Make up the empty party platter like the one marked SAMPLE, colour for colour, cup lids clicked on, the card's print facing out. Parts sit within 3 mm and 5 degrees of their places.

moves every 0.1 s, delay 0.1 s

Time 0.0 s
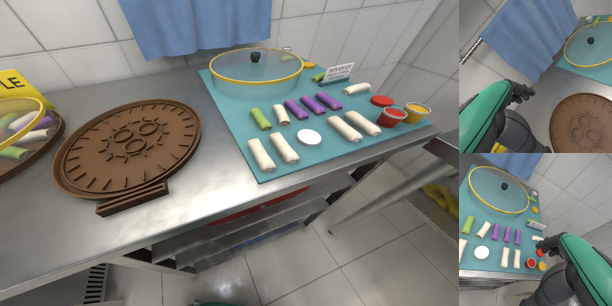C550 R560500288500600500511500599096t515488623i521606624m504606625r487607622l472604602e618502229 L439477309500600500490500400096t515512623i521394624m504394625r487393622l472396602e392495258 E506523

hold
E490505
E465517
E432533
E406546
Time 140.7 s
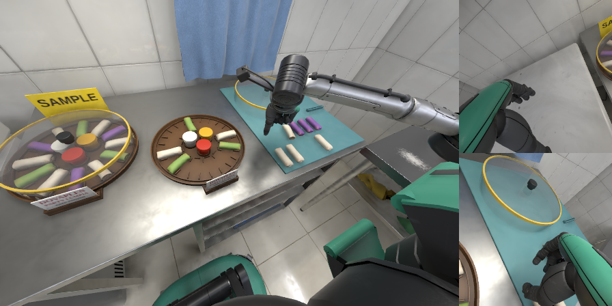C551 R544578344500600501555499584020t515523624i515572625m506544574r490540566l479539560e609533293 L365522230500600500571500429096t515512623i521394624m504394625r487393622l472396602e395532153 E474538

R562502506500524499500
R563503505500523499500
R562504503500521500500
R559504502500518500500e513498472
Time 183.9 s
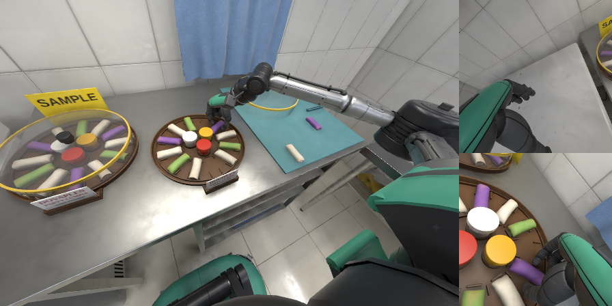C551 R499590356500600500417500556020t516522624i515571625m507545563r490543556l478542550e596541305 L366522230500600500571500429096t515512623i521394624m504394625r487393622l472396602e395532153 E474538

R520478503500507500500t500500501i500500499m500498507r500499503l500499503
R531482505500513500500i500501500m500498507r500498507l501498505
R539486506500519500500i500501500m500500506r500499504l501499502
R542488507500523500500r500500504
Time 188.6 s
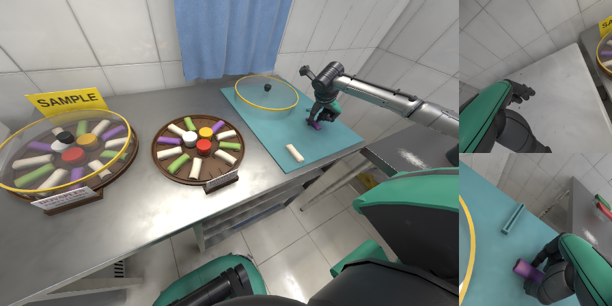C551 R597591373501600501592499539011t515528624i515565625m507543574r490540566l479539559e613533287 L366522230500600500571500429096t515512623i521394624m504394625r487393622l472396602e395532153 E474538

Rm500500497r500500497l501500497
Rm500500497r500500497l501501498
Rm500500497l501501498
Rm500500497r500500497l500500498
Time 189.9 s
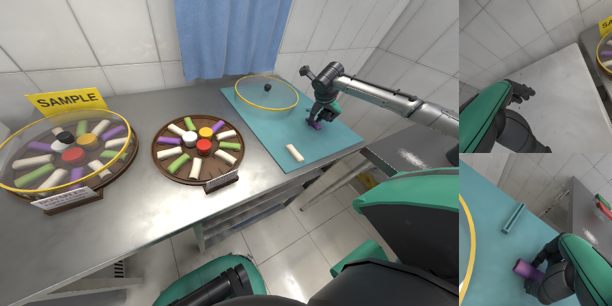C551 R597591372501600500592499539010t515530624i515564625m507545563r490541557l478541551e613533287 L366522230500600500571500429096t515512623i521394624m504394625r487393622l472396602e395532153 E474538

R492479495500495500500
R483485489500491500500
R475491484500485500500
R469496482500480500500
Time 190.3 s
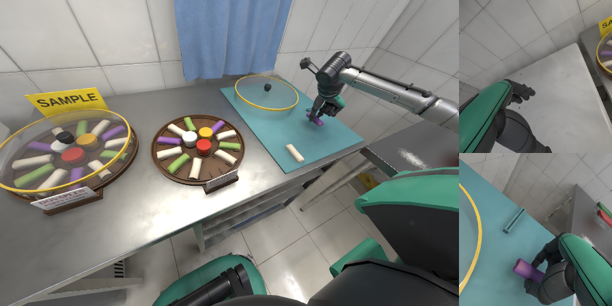C551 R592584369501600501587499548010t515530624i515564625m507545563r490542556l478542551e615531284 L366522230500600500571500429096t515512623i521394624m504394625r487393622l472396602e395532153 E474538

R468498480500477500500
R468498480500475501500
R470497481500474501500
R472498483500473501500
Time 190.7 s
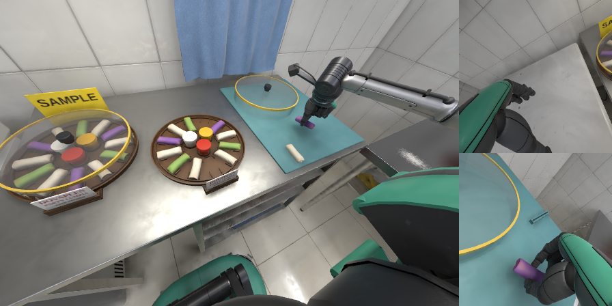C551 R578583361501600501565498576010t515530624i515564625m507545563r490542556l478542551e618528278 L366522230500600500571500429096t515512623i521394624m504394625r487393622l472396602e395532153 E474538

R473498483499473501500
R474498484499474501500
R475498485500474500500e505496486
R476498485500474500500e504496487
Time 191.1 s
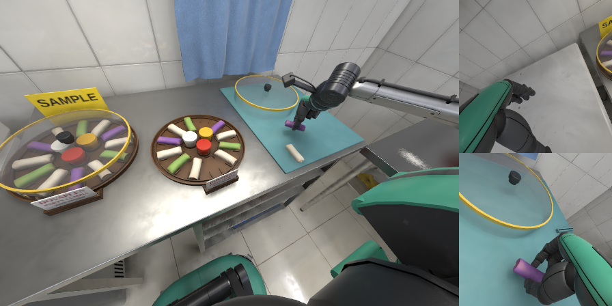C551 R566582354501600501531499595010t515530624i515564625m507545563r490542556l478542551e620524272 L366522230500600500571500429096t515512623i521394624m504394625r487393622l472396602e395532153 E474538

R477498486500474501500e504496487
R477498486500474501500e503495489
R477498486500474501500e502497492
R477499486500474501500
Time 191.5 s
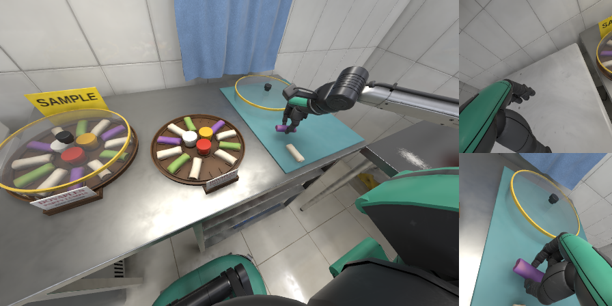C551 R556581348501600501492499600010t515530624i515564625m507545563r490542556l478542551e622522267 L366522230500600500571500429096t515512623i521394624m504394625r487393622l472396602e395532153 E474538

R478498487500474501500
R478499487500474500500
R478499486500474500500
R478499486499474501500
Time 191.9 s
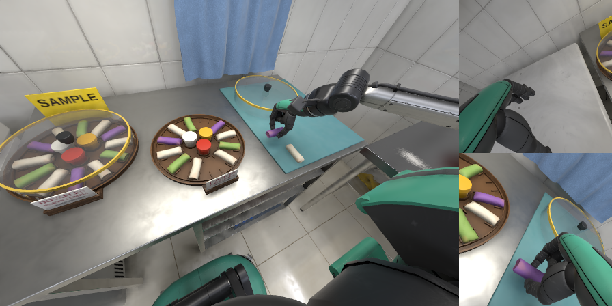C551 R546581342501600501455499589010t515530624i515564625m507545563r490542556l478542551e622522265 L365522230500600500571500429096t515512623i521394624m504394625r487393622l472396602e395532153 E474538

R478498486499473501500
R478498487500473500500
R477499486500474500500
R477499486500474501500
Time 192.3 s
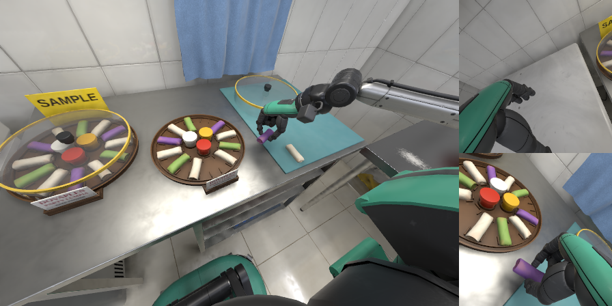C551 R537580337500600501424500565010t515530624i515564625m507545563r490542556l478542551e621523268 L365522230500600500571500429096t515512623i521394624m504394625r487393622l472396602e395532153 E474538

R476499485500474501500
R476499485500474500500t502513497r500501500
R475499485500473500500
R474499485500473500500
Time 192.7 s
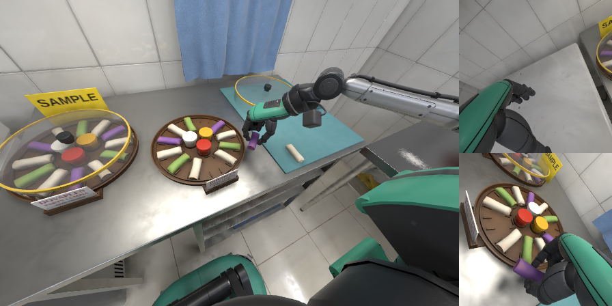C551 R526580330500600500405500531010t515530624i515564625m507545563r490543556l478542551e619527276 L365522230500600500571500429096t515512623i521394624m504394625r487393622l472396602e395532153 E474538

R474499484500474500500
R472499482500474500500
R470499481500474500500
R468500481500475500500
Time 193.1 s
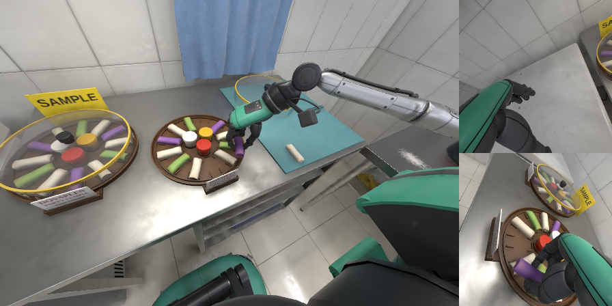C551 R514580323500600501400500491010t516530624i515564625m507545563r490543556l478542551e613532287 L365522230500600500571500429096t515512623i521394624m504394625r487393622l472396602e395532153 E474538

R470500482500478500500e474512529
R472500483499482500500e475508525
R478500486500487500500
R485500490500491500500
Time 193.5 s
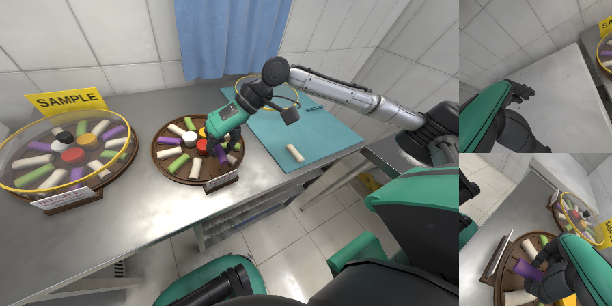C551 R500581315501600500408501460010t516530624i515564625m507545563r490543556l478542551e600539301 L365522230500600500571500429096t515512623i521394624m504394625r487393622l472396602e395532153 E474538

R493500495
R498500498
R500500500500500501500
hold
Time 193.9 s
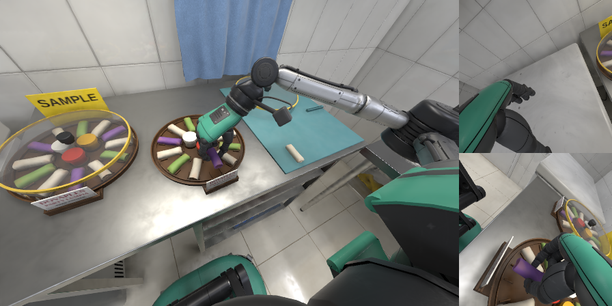C551 R498581313500600500410500456010t516530624i515564625m507545563r490543556l478542551e598540303 L365522230500600500571500429096t515512623i521394624m504394625r487393622l472396602e395532153 E474538

hold
R500505499
R500511499500501499500
R500516499
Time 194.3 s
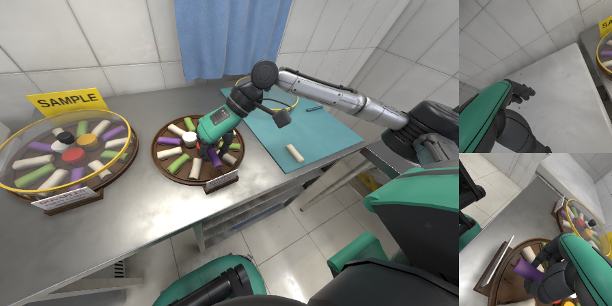C551 R498582313500600500410500456010t516530624i515564625m507545563r490543556l478542551e598540303 L365522230500600500571500429096t515512623i521394624m504394625r487393622l472396602e395532153 E474538

R499517500500501500500
R500516500
R500513500
R500509499
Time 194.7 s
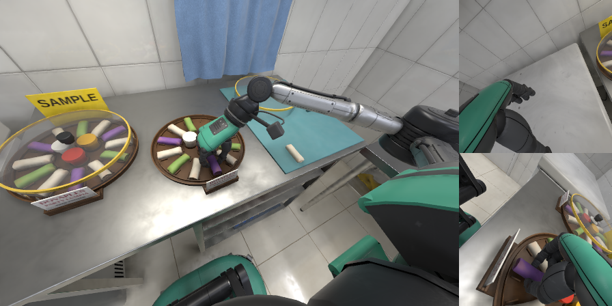C551 R498589313500600500410500457010t516530624i515564625m507545563r490543556l478542551e598542302 L365522230500600500571500429096t515512623i521394624m504394625r487393622l472396602e395532153 E474538

R500506499t500510497i501491498
R500504500t500503499i500497499
R500503500t500499500i500501500
R500502500t500498500
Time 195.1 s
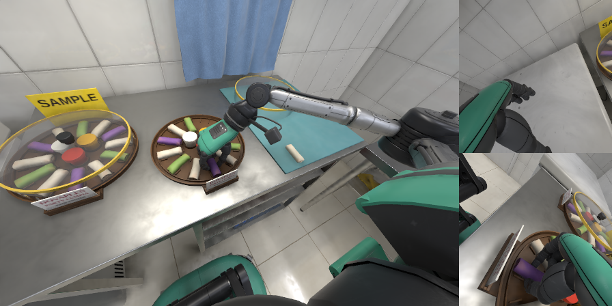C551 R498592313500600500410500457011t515530624i515565625m507545563r490543556l478542551e598543302 L365522230500600500571500429096t515512623i521394624m504394625r487393622l472396602e395532153 E474538

Rt500498500i500501500
Rt500498500i500502500
Rt500498500i500503500
Ri500504500
hold
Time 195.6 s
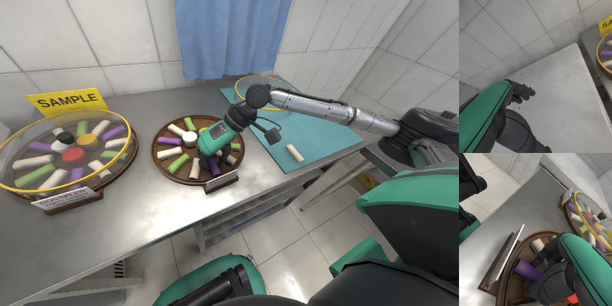C551 R498592313500600500410500457014t515527624i515567625m507545563r490543556l478542551e598543302 L365522230500600500571500429096t515512623i521394624m504394625r487393622l472396602e395532153 E474538

R500498500t501498500
R500490500
R502482500t500498500m500499503r500499502l500499502
R508480502i500499500m500498507r500497504l500499503
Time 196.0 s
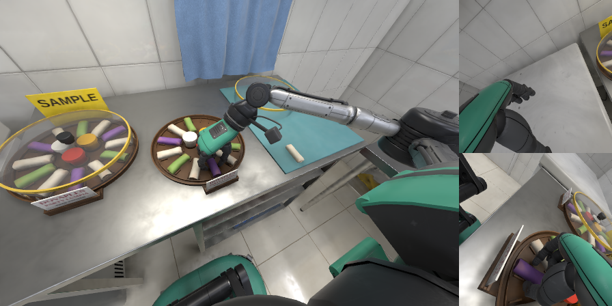C551 R498591313500600500410500457018t516525624i515570625m507545563r490543556l478542551e598543302 L365522230500600500571500429096t515512623i521394624m504394625r487393622l472396602e395532153 E474538

R517482504t499498500i500501500m499498507r500498506l501498506
R530488508m499499507r500499503l500499504
R542493512500501500500m500500502r500500502l500500502
R551497514m500500502r500500502l500500502
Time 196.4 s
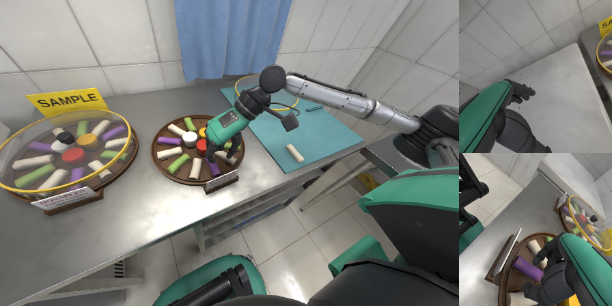C551 R505583315500600501410500457019t515523624i515571625m506543571r490540562l478540556e604539298 L365522230500600500571500429096t515512623i521394624m504394625r487393622l472396602e395532153 E474538

R557498515500501499500m500500502
R559499516r500500502
R559499517499501499500m500501502r500500502l501500501
R560500517499501499500r500500502l501500501e515486471
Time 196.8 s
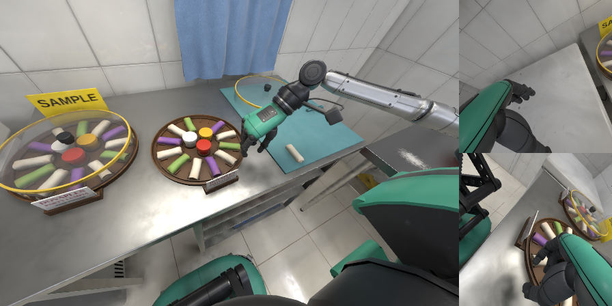C551 R529582322500600501409501459019t515523624i515571625m506543573r490540564l478540558e615531283 L365522230500600500571500429096t515512623i521394624m504394625r487393622l472396602e395532153 E474538

R559500517500501500500r500500502e511491475
R553500515500501500500l500499501
R546501513
R534501510
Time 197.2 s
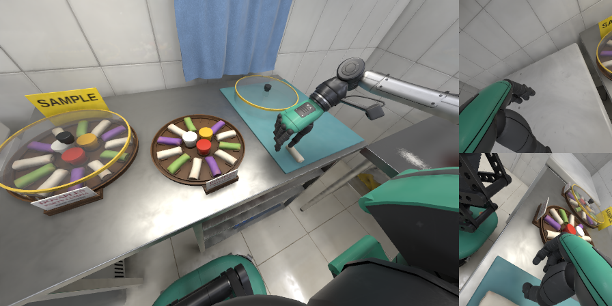C551 R556582329500600501408500461020t515523624i515571625m506544574r490540566l479539559e621525271 L365522230500600500571500429096t515512623i521394624m504394625r487393622l472396602e395532153 E474538

R523501507
R511500504
R504500501
R500500500500501499500
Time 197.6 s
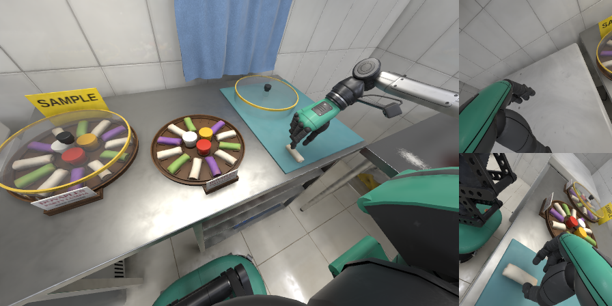C551 R565583331501600500408501460020t515523624i515571625m506544574r490540566l478539559e621525270 L365522230500600500571500429096t515512623i521394624m504394625r487393622l472396602e395532153 E474538

hold
hold
R500505500
R501511500
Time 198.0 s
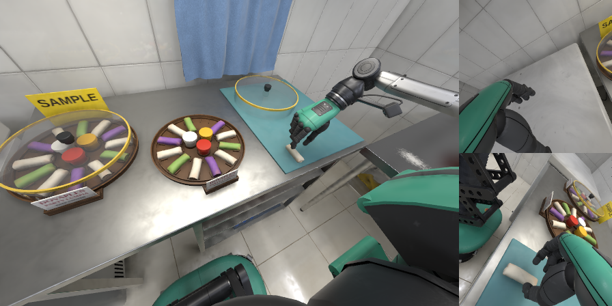C551 R565583331501600500408501461020t515523624i515571625m506544574r490540566l478539559e621525270 L365522230500600500571500429096t515512623i521394624m504394625r487393622l472396602e395532153 E474538

R501515500500500501500
R500515501
R500513500
R500510500t500502500i500499500
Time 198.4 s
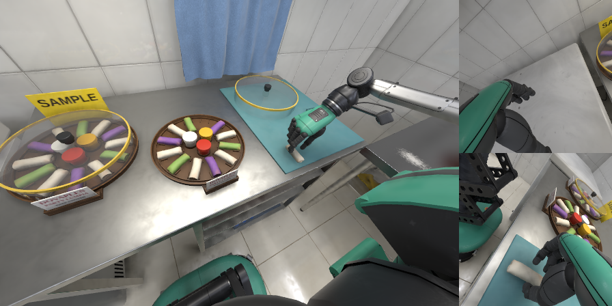C551 R565588331501600500408501461020t515523624i515571625m506544574r490540566l478539559e621525271 L365522230500600500571500429096t515512623i521394624m504394625r487393622l472396602e395532153 E474538

R500507500t500504500i500496500
R500504500
Rt500503500
Rt500503500i500497500
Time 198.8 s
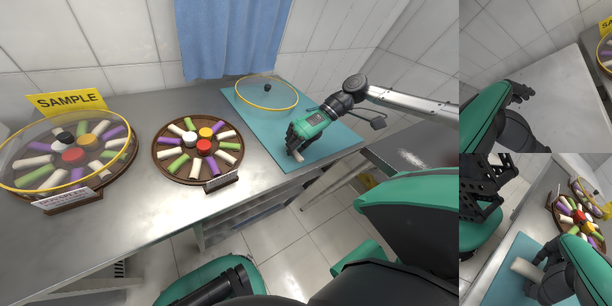C551 R565592331501600500408501461015t515526624i515569625m506544574r490540566l478539559e621525271 L365522230500600500571500429096t515512623i521394624m504394625r487393622l472396602e395532153 E474538

Ri500497500
Rt500503500i500496500
Rt500503500i500496500
Rt500501500i500499500
R500501500t500506498i501494498m500500498r500500498l500500499
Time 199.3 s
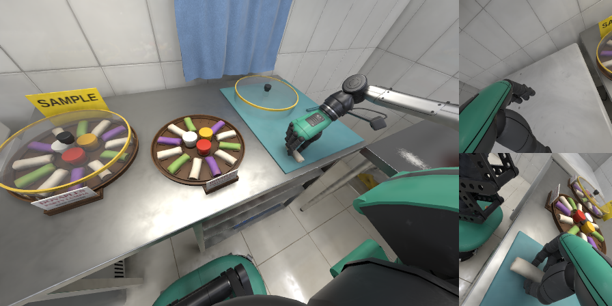C551 R565592331501600500408501461011t515529624i515566625m506544574r490540566l478539559e621525271 L365522230500600500571500429096t515512623i521394624m504394625r487393622l472396602e395532153 E474538

Rt501511497i502489497m500500497r500500497l501500497
Rt501513496i502487496m500500497r500500497
Rm500500497r500500497l501501497
Rm500500497r500500497
Rm500500497r500500497l501501498
Rm500500497r500500497l500500498
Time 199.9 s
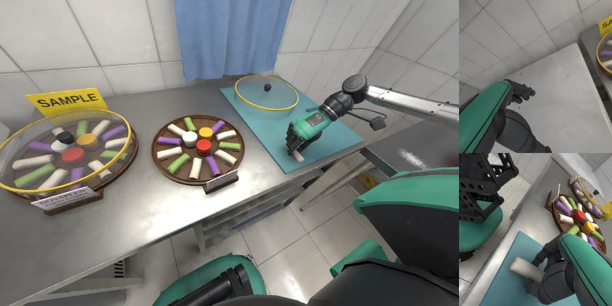C551 R565592331501600500408501461009t516530624i516564625m506544570r490540562l479540556e621525271 L365522230500600500571500429096t515512623i521394624m504394625r487393622l472396602e395532153 E474538

hold
Rm500500497r500501497l500500498
hold
Rm500500497l500501498
hold
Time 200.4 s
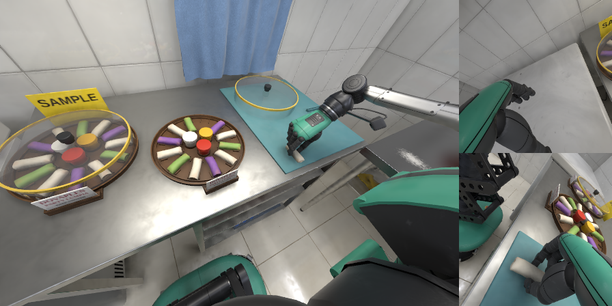C551 R565592331501600500408501461009t516530624i516564625m507544565r490541558l479540553e621525271 L365522230500600500571500429096t515512623i521394624m504394625r487393622l472396602e395532153 E474538

Rm500501498r499501499l500501499
R500499500
R500491500
R498482500r500502499l500501500
R491479503500501500500
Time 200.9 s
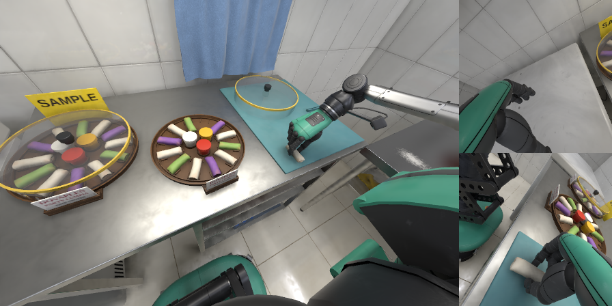C551 R565590331501600500408501461010t516530624i516564625m507545563r490542557l478541551e621525271 L365522230500600500571500429096t515512623i521394624m504394625r487393622l472396602e395532153 E474538

R482480507500502500500
R469485511500504500500
R457490515500506500500
R448492519500508500500
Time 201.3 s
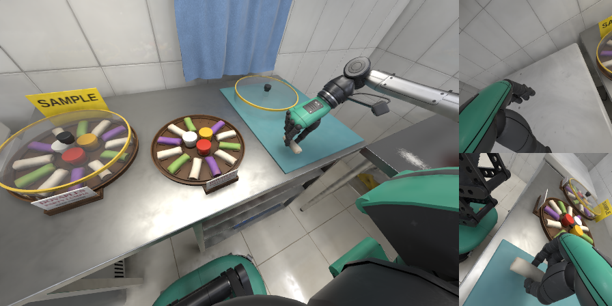C551 R557583334501600500407501464010t516530624i516564625m507545563r490543556l478542551e619526275 L365522230500600500571500429096t515512623i521394624m504394625r487393622l472396602e395532153 E474538

R444491521500510500500
R442492521501512500500
R441494521501513500500
R441496521501513501500
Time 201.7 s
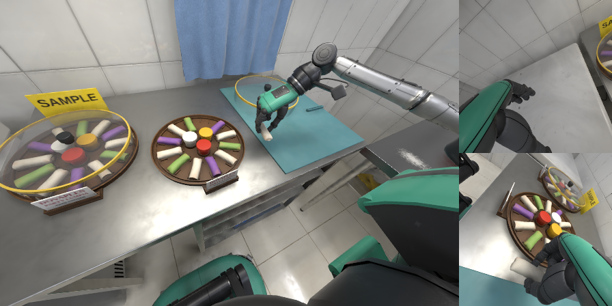C551 R534579343501600500402501478010t516530624i516564625m507545563r490543556l478542551e611533289 L365522230500600500571500429096t515512623i521394624m504394625r487393622l472396602e395532153 E474538

R441498521501512501500e467510533
R441502521501512500500
R442506521501511500500
R449511519501509501500
